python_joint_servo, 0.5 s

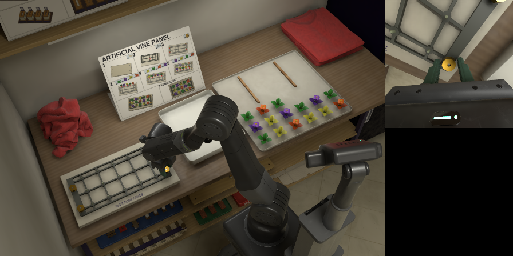R joints -36 32 98 0 49 5, 448 198 45, 0 0 -100, 51 -86 0, 35. Torso joints 411. Base. Camera -438 561 1520, 53 -30 -79, -55 -84 -5
arm.servo_j([-0.623, 0.566, 1.715, -0.004, 0.860, 0.089])
arm.gripper.move(0.035)
torso.move(0.411)
base.move(0.000, 0.000, 0.000)

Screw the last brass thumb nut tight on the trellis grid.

arm.servo_j([-0.621, 0.566, 1.714, -0.001, 0.860, -1.036])
